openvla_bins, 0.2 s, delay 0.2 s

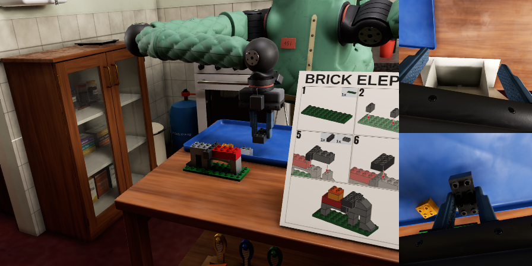R 170 -1 962, 7 94 34, 88 10 -46, 30. L 490 -215 731, 7 94 34, 80 15 -58, 110. Camera 400, -7 -94 -34

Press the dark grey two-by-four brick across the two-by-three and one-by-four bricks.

96 124 108 129 129 128 45 128 128 128 128 128 128 255
